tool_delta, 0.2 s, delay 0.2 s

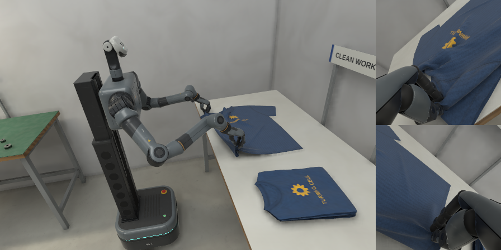R 201 769 1044, 8 100 1, 99 -8 13, 0, tips 15 38 123, 24 50 125, 6 51 124, -13 48 121. L 53 824 1570, 2 100 0, -99 2 -12, 0, tips 13 -42 123, 24 -54 126, 6 -58 128, -13 -48 121. Base. Camera 1655, -5 51 86, 99 11 0

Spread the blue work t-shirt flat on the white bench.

R501494498500500500500t506534482i498479489m500490494r500500500 L500511501498500500500t510467482i498527487m500519490r500500500 B500500500
